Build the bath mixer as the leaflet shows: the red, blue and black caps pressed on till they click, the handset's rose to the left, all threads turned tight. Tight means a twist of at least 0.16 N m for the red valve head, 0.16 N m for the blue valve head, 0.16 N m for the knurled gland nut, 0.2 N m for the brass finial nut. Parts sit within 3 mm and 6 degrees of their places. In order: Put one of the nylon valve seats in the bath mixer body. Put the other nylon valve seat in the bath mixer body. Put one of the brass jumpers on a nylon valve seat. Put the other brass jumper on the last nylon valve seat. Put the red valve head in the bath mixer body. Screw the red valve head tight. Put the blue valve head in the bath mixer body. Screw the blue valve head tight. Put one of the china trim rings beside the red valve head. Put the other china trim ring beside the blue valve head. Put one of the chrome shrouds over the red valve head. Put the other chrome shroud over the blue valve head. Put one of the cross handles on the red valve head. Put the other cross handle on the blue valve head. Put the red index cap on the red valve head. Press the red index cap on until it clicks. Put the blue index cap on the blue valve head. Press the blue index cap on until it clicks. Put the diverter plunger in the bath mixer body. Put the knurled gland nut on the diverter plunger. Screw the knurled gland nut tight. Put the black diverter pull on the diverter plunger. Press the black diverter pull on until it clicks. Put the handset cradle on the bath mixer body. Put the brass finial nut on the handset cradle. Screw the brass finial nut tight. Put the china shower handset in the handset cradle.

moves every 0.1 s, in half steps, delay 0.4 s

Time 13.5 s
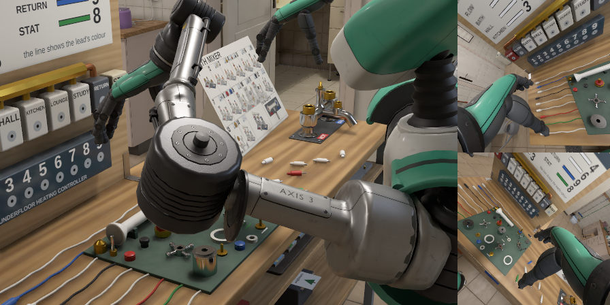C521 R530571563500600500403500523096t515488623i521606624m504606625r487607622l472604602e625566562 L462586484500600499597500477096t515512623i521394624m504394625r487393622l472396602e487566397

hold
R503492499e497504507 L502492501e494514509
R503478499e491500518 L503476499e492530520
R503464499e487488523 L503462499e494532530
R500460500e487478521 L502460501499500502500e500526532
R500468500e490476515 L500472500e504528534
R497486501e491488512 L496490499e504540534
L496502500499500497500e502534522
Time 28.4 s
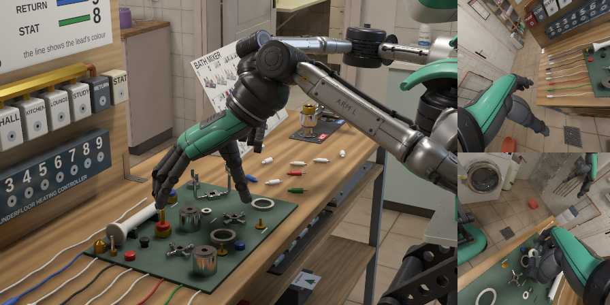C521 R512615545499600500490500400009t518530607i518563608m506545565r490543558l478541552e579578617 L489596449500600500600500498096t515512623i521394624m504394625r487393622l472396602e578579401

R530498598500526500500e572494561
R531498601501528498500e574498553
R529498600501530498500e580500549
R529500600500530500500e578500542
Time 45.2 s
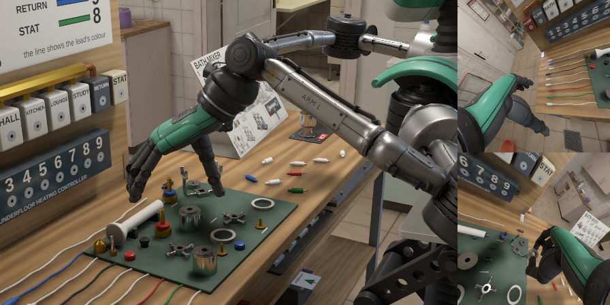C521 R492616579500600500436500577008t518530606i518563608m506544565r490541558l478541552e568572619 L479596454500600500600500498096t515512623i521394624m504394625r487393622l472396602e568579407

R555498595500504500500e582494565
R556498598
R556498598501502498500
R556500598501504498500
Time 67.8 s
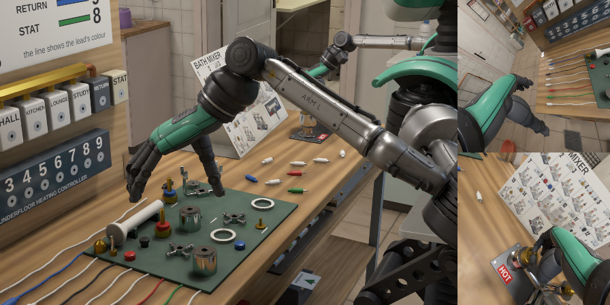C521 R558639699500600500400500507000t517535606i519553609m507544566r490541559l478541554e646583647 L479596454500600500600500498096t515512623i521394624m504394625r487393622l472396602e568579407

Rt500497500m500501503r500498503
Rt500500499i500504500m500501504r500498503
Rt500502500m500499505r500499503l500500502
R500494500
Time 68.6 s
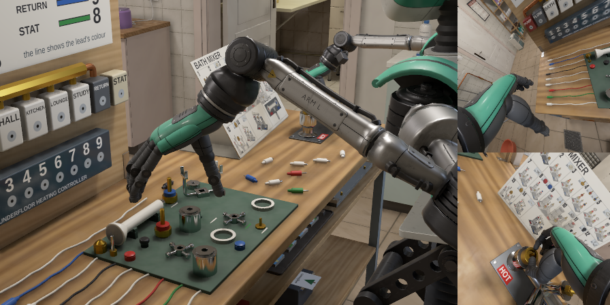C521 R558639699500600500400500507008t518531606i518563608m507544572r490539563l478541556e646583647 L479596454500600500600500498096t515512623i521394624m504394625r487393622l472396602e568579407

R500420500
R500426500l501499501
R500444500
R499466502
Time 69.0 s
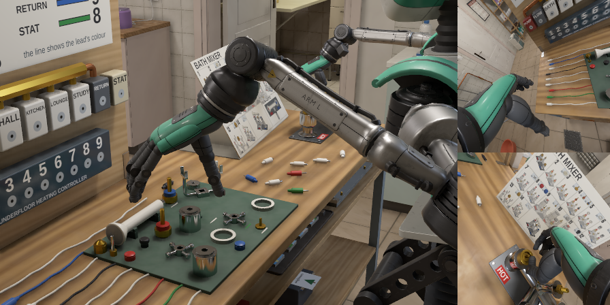C521 R558628699500600500400500507007t518531606i518563608m507544574r490540566l478540558e646582647 L479596454500600500600500498096t515512623i521394624m504394625r487393622l472396602e568579407

R499486502
R500496500
hold
hold
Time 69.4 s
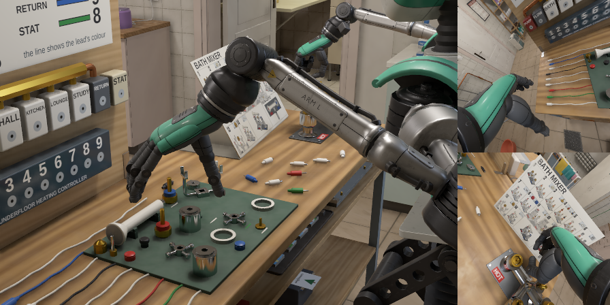C521 R558616699500600500400500507007t518531606i518563608m507544574r490540566l479539559e645580647 L479596454500600500600500498096t515512623i521394624m504394625r487393622l472396602e568579406

R495500481500504500500t499497500i499502500
R488500459500506500500t499496500i499504500
R481500434500508500500
R476498415499512502500t500498500
R474498403499512502500
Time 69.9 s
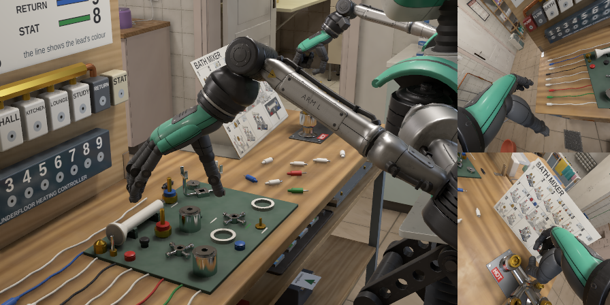C521 R558615697500600500400500508008t518531606i518563608m507544574r490540566l479539559e646580647 L479596454500600500600500498096t515512623i521394624m504394625r487393622l472396602e568579406

R472498398500512500500
R470498398500514500500
R471498400498514499500
R472500398498514499500
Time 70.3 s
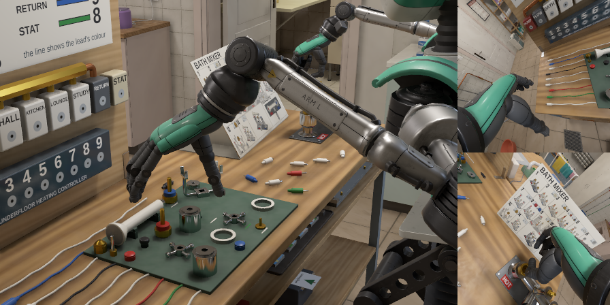C521 R553615680500600500401500516013t517527606i517567608m507544574r490540566l479539559e652579645 L479596454500600500600500498096t515512623i521394624m504394625r487393622l472396602e568579406

R470500398500514500500
R470498398499514502500
R470498398497514501500e464500514
R470498398498514499500e448498516
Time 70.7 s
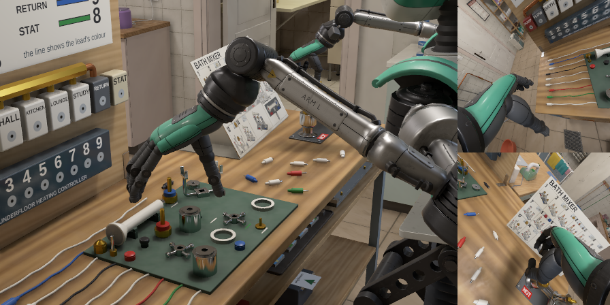C521 R547615661500600500403500525013t517527606i517567608m507544574r490540566l479539559e653579645 L479596454500600500600500498096t515512623i521394624m504394625r487393622l472396602e568579406

R470496398500512500500e436500515
R470500398500512500500e428500514
R472498398500514500500e414500511
R472498398500514500500
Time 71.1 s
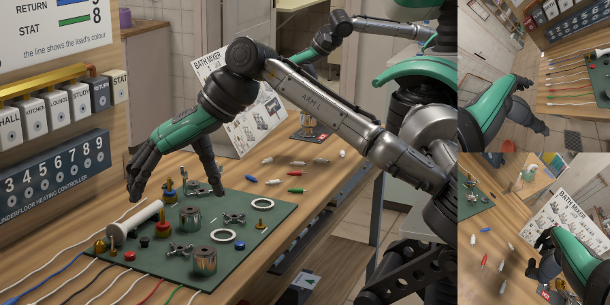C521 R541615639500600500406500535013t517527606i517567608m507544574r490540566l479539559e645579647 L479596454500600500600500498096t515512623i521394624m504394625r487393622l472396602e568579406

R470500398498514499500
R470498398498514499500
R471500396500514500500e378492477
R471500396500514500500
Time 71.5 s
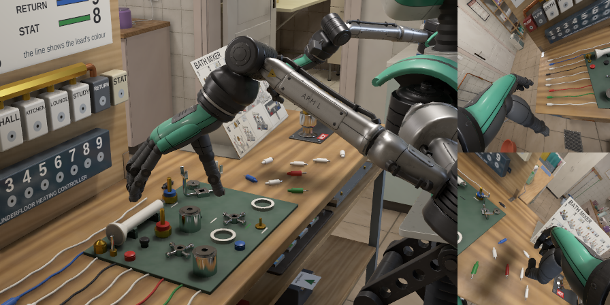C521 R535615617500600500410500544013t517527606i517567608m507544574r490540566l479539559e627580649 L479596454500600500600500498096t515512623i521394624m504394625r487393622l472396602e568579406

R472498398500512500500
R472498398500512500500e386488441
R472500396500514500500e394462432
R472504396500514500500e407436424
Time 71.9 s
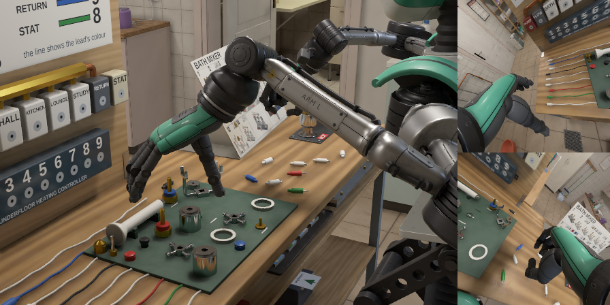C521 R528615594500600500415500553013t517527606i517567608m507544574r490540566l479539559e601579645 L479596454500600500600500498096t515512623i521394624m504394625r487393622l472396602e568580407

R473508401500512500500e421430417
R474524410500512500500e435440416
R477540422499510502500e445472422
R483558439499508502500
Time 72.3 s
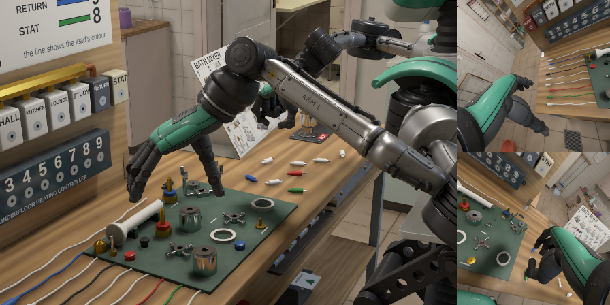C521 R522615572500600500421500562013t517527606i517567608m507544574r490540566l479539559e578571630 L479596454500600500600500498096t515512623i521394624m504394625r487393622l472396602e568580407

R489570457
R493576475498502499500
R496574488
R500562496e491528490
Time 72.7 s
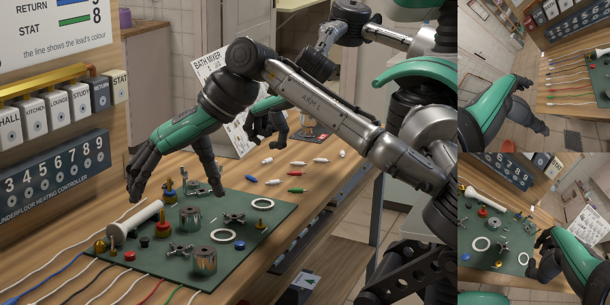C521 R516624552500600500427499569013t517527606i517567608m507544574r490540566l479539559e565565613 L479596454500600500600500498096t515512623i521394624m504394625r487393622l472396602e568579406

R501546498499500502500e496516494
R502524501
R502506501
hold
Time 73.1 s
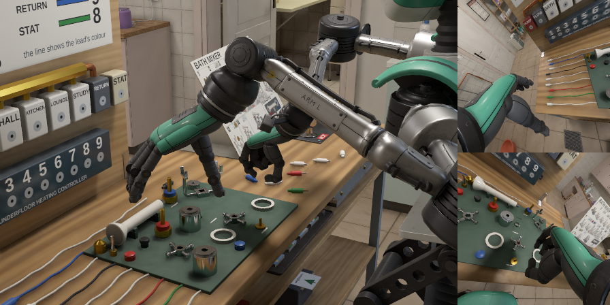C521 R515638549500600500428500569013t517527606i517567608m507544574r490540566l479539559e561573609 L479596454500600500600500498096t515512623i521394624m504394625r487393622l472396602e568580407

hold
hold
hold
R500514500
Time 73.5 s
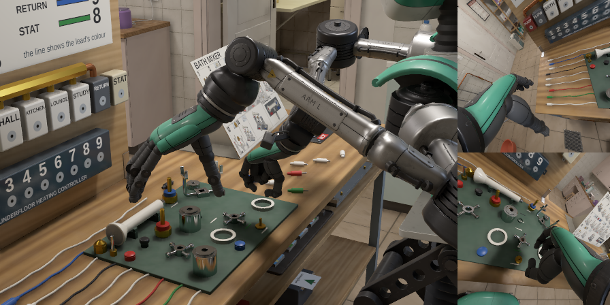C521 R515642548500600500428500569013t517527606i517567608m507544574r490540566l479539559e561574609 L479596454500600500600500498096t515512623i521394624m504394625r487393622l472396602e568579406

R499530502
R499542502
R500548500
R500550500
R500550500e494520489
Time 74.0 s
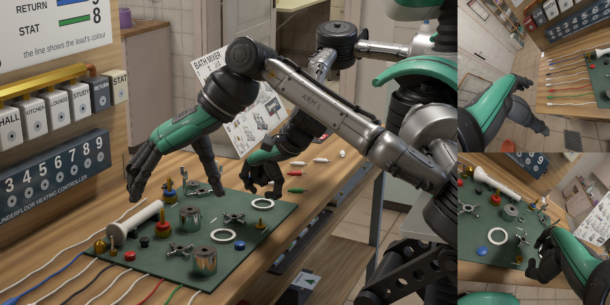C521 R515647549500600500428500569013t517527606i517567608m507544574r490540566l479539559e561576609 L479596454500600500600500498096t515512623i521394624m504394625r487393622l472396602e568579406

R500540500
R500526500
R500512500
hold
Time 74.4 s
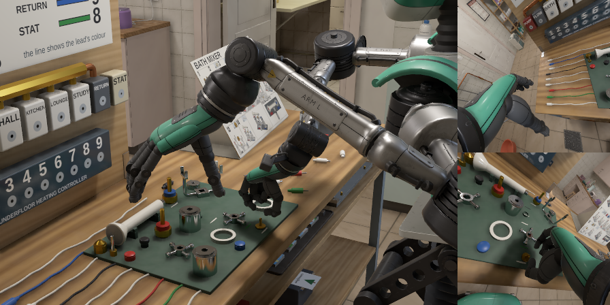C521 R515656549500600500428500569013t517527606i517567608m507544574r490540566l479539559e560581607 L479596454500600500600500498096t515512623i521394624m504394625r487393622l472396602e568580407

hold
hold
Rt501505500i501494500
hold
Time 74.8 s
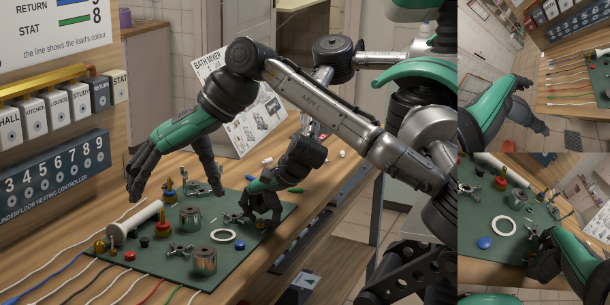C521 R515660549500600500428500569013t517527606i517567608m507544574r490540566l479539559e560583606 L479596454500600500600500498096t515512623i521394624m504394625r487393622l472396602e568580407

Rt500504500i500494500
Ri501494500
Rt500501500i501494500
Rt500502500i501494500
Rt500503500i500494499
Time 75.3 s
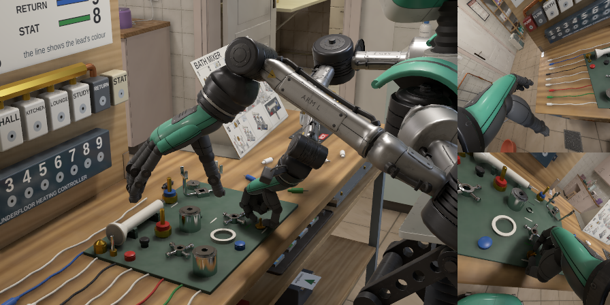C521 R515660549500600500428500569005t518532606i518560608m507544574r490540566l479539559e560583606 L479596454500600500600500498096t515512623i521394624m504394625r487393622l472396602e568580407

Rt500504500i500496499
Rt500502500i500499500
Rt500501498i500498498
Rt501502498i501497498m500500497r500500497l500500498
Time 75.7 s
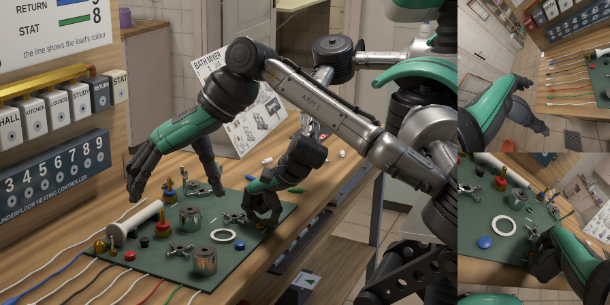C521 R515660549500600500428500569000t517534607i519553608m507544574r490540566l479539559e560583606 L479596454500600500600500498096t515512623i521394624m504394625r487393622l472396602e568580407

Ri501496498
R500492500t500503499m500500497r500500497l501500497
R500478500m500500497r500500497
R502456501m500500497l501501498
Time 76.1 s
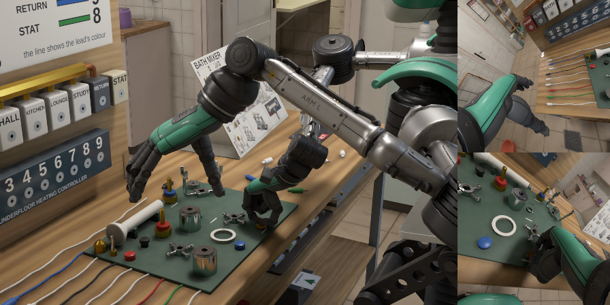C521 R515660549500600500428500569000t518535606i519552608m507544572r490540564l478539558e560583606 L479596454500600500600500498096t515512623i521394624m504394625r487393622l472396602e568580407

R502434501m500500497r500501498l500501498
R499418502e506456507
R500408500501500498500e507448505
R501404507m500500499r500501498l500500499
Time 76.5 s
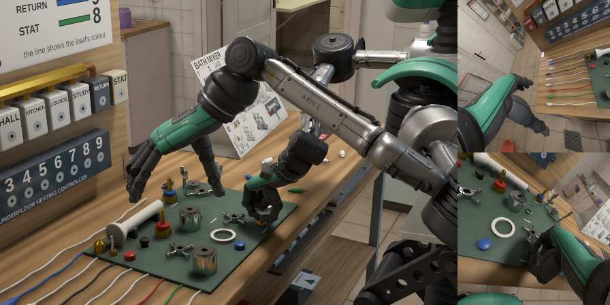C521 R515653549500600500428500570000t517535606i519552608m507544568r490540561l479540555e560581607 L479596454500600500600500498096t515512623i521394624m504394625r487393622l472396602e568580407

R506408517500502500500
R511414532500502500500
R516422545501502498500
R516436547e535460537
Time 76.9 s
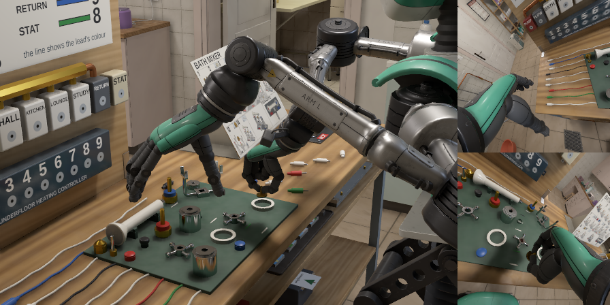C521 R515636549500600500428500569000t517535606i519552608m507544567r490541560l478540554e562571610 L479596454500600500600500498096t515512623i521394624m504394625r487393622l472396602e568579406

R513454538500502500500e533452526 Le500502500
R508472523e523464513
Re511478504
R499498502501500498500
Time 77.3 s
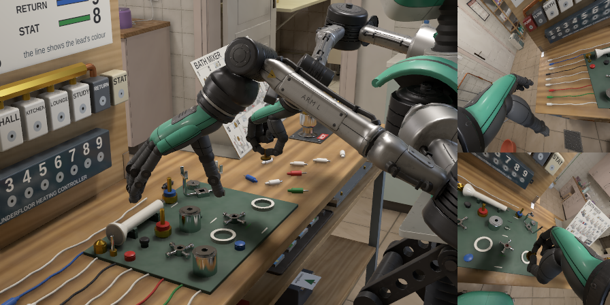C521 R518619558500600500429500570000t517535606i519552608m507544566r490542559l478540553e568563618 L479596454500600500600500498096t515512623i521394624m504394625r487393622l472396602e568579406

hold
hold
hold
R508500518
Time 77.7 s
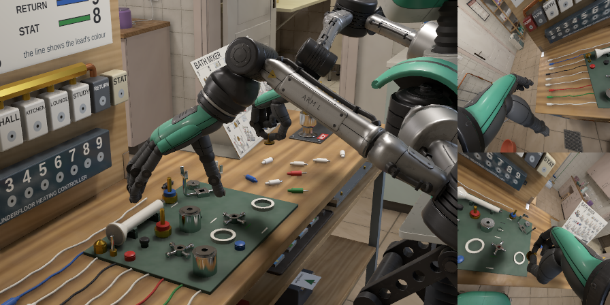C521 R519616561500600500429500571000t517535606i519552608m507544566r490542559l478540553e572557620 L479596454500600500600500498096t515512623i521394624m504394625r487393622l472396602e568579407

R515500543500502500500
R526498571500504500500
R532498592500504500500
R536500603500504500500
R538500605500504500500e596510566
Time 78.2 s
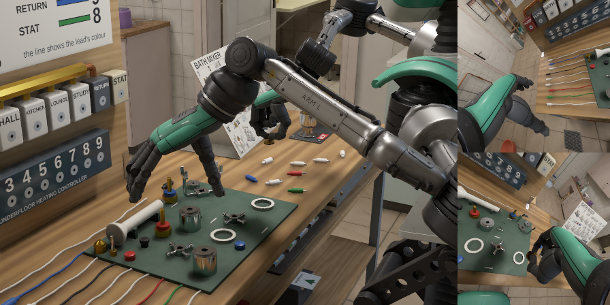C521 R520616563500600500430500571000t517535606i519552608m507544566r490542559l478540553e575558623 L479596454500600500600500498096t515512623i521394624m504394625r487393622l472396602e568579407

R538500605501504498500e604508559
R538498605501504498500
R538498605500506500500
R537498607502506501500
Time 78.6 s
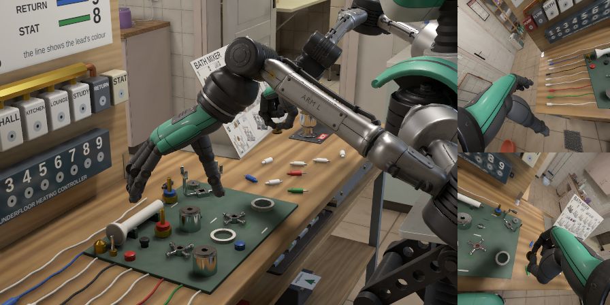C521 R527616583500600500432500573000t517535606i519552608m507544566r490542559l478540553e592560638 L479596454500600500600500498096t515512623i521394624m504394625r487393622l472396602e568580407

R537500607503504499500
R538500605501504498500e602522508
R538500605501504498500
R536498605502504501500
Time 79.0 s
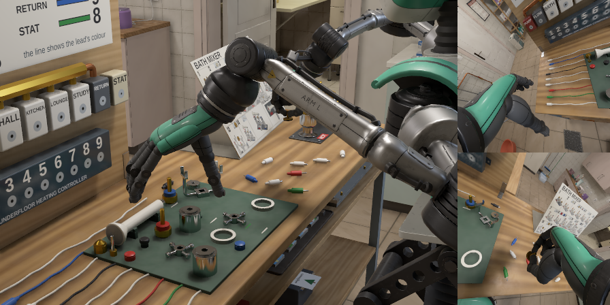C521 R535616606500600499434500575000t517535606i519552608m507544566r490542559l478540553e616565647 L479596454500600500600500498096t515512623i521394624m504394625r487393622l472396602e568580407

R538500605500506500500
R538500605500506500500
R537500607
R538500605502504501500
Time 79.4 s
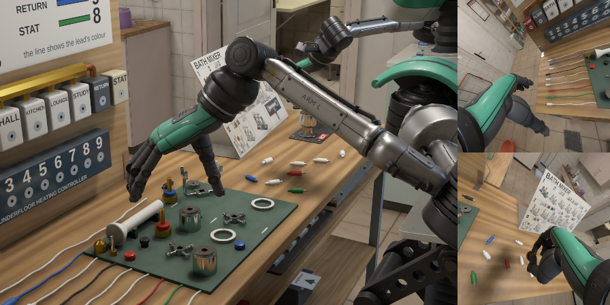C521 R543616629500600500436500577000t517535606i519552608m507544566r490542559l478540553e638571648 L479596454500600500600500498096t515512623i521394624m504394625r487393622l472396602e568580407

R538498605502506501500t501503499
R538498605500506500500
R538500605500504500500
R538500605502504501500
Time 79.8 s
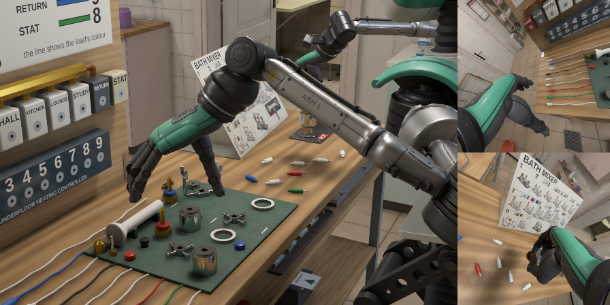C521 R551616652500600499439501579000t517535606i519552608m507544566r490542559l478540553e652577645 L479596454500600500600500498096t515512623i521394624m504394625r487393622l472396602e568580407

R536498605502506501500
R536500605
R536500605501504498500
R538498605503504499500
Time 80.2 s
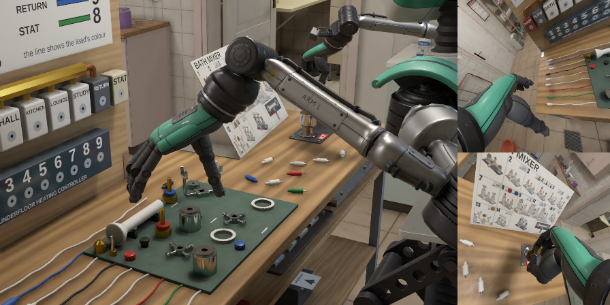C521 R559616675500600499441500581000t518535606i519552608m507544566r490542559l478540553e658579642 L479596454500600500600500498096t515512623i521394624m504394625r487393622l472396602e568580407

R536498605502504501500
R536500605502506501500
R536498605502506501500
R536500605e462486515
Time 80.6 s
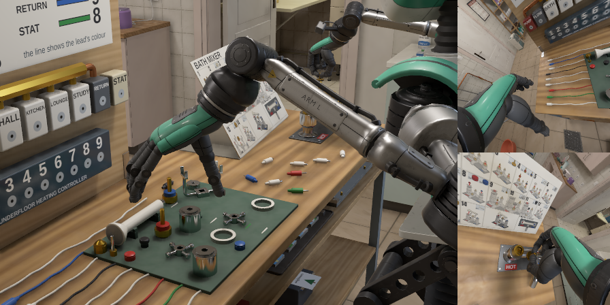C521 R567616698501600499444501583000t518535606i519552608m507544566r490542559l478540553e657579643 L479596454500600500600500498096t515512623i521394624m504394625r487393622l472396602e568580407

R533508601502504501500e451482515 Le504494500
R530518592e448486518
R521544560503504499500e461500510
R508566529
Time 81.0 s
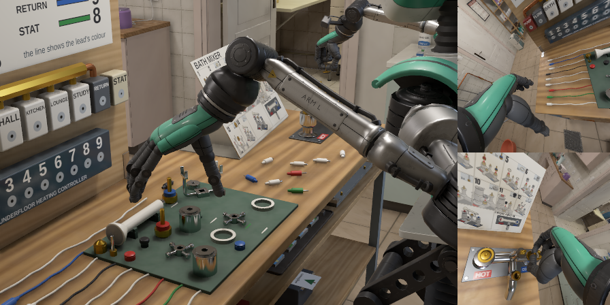C521 R576616724500600499447501585000t518535606i519552608m507544566r490542559l478540553e650577645 L479596454500600500600500498096t515512623i521394624m504394625r487393622l472396602e568579406

R501566509
R501550503
R499526497
R499508497
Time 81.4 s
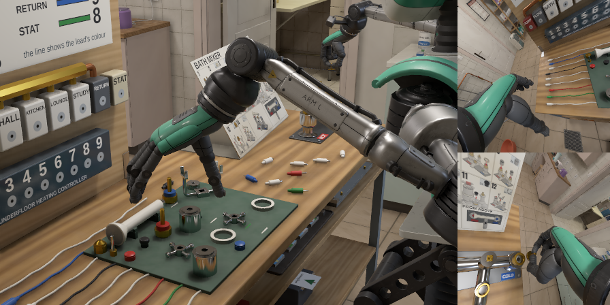C521 R581623737500600500449501586000t518535606i519552608m507544566r490542559l478540553e642576648 L479596454500600500600500498096t515512623i521394624m504394625r487393622l472396602e568579406

hold
hold
hold
R497510501
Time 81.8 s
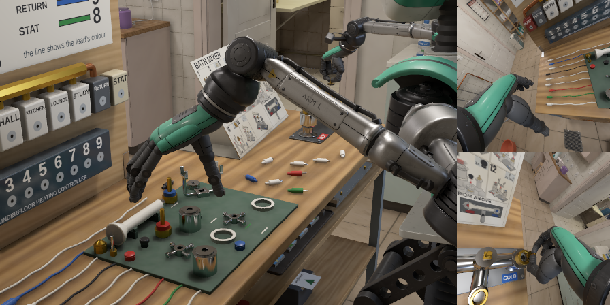C521 R581632738500600500449500586000t518535606i519552608m507544566r490542559l478540553e642578648 L479596454500600500600500498096t515512623i521394624m504394625r487393622l472396602e568579406

R497520503499498502500
R497522503
R497518501
R498514499
R501512498
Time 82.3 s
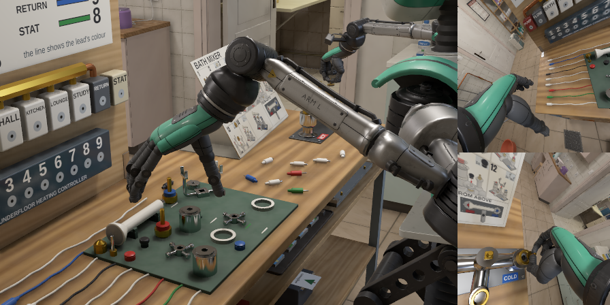C521 R581633738500600500449500586000t518535606i519552608m507544566r490542559l478540553e641578648 L479596454500600500600500498096t515512623i521394624m504394625r487393622l472396602e568579406

R501512498
R500512500
hold
R500502500
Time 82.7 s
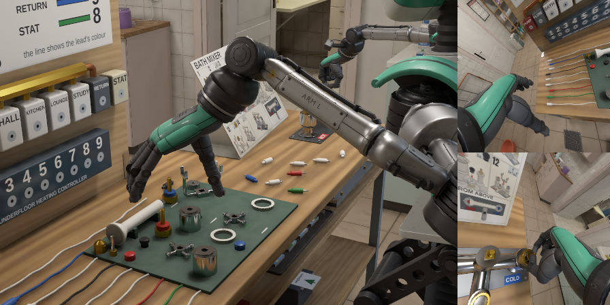C521 R581637738500600500449500586000t518535606i519552608m507544566r490542559l478540553e640579648 L479596454500600500600500498096t515512623i521394624m504394625r487393622l472396602e568579406

hold
R500500500498500499500
hold
hold
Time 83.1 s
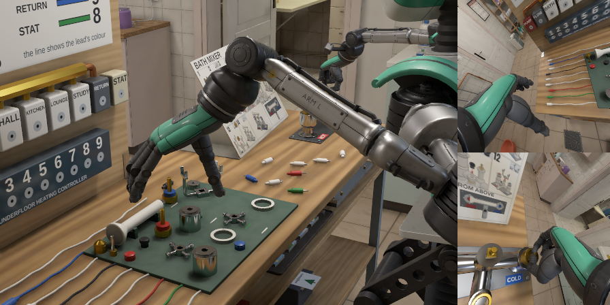C521 R580639738499600500449500586000t518535606i519552608m507544566r490542559l478540553e640579648 L479596454500600500600500498096t515512623i521394624m504394625r487393622l472396602e568579406

Rt501502499
Rt500501500i500499500
Rt500499500i500501500
Rt500499500
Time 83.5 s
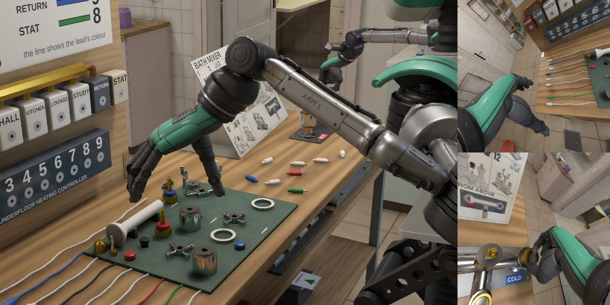C521 R580639738500600499449501586000t518535606i519552608m507544566r490542559l478540553e639579648 L479596454500600500600500498096t515512623i521394624m504394625r487393622l472396602e568579406

Rt500498500i500502500
Rt500497500i500503500
Rt500494501i499507499m500500501r500500501l500500501
Rt500496500i499508500m500500504r500500503l500500502
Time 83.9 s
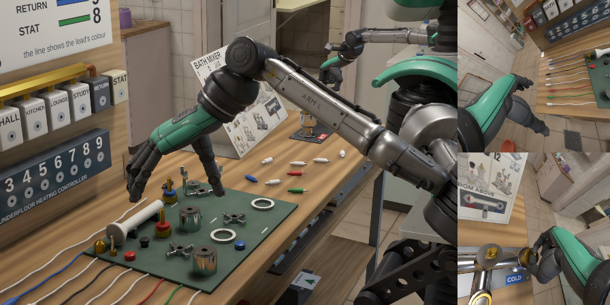C521 R580639738500600499449501586000t518534606i519553608m507544566r490542559l478540553e639579648 L479596454500600500600500498096t515512623i521394624m504394625r487393622l472396602e568579406

Rt500499500i499506500m499500506r500500504l500500503
Rt499503499m499500505l500500503
R500498500t500503500m500500504r500500502
R500488500m500500502r500500502l500500502
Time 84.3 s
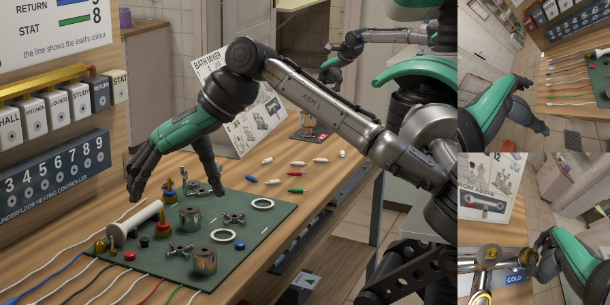C521 R580639738500600499449501586007t518529607i519558608m507544567r490542559l478540554e639579648 L479596454500600500600500498096t515512623i521394624m504394625r487393622l472396602e568579406

R500474500
R503454499r500500502
R503438499r500499501l501499501
R500424500r500499501
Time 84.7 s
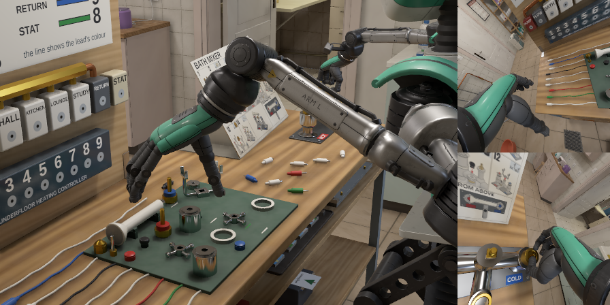C521 R580639738500600499449501586007t518531606i518563608m506544573r490542563l478540557e639579648 L479596454500600500600500498096t515512623i521394624m504394625r487393622l472396602e568579406

R498420499500500500500r500499501
R498432499
R500454500
R500476500
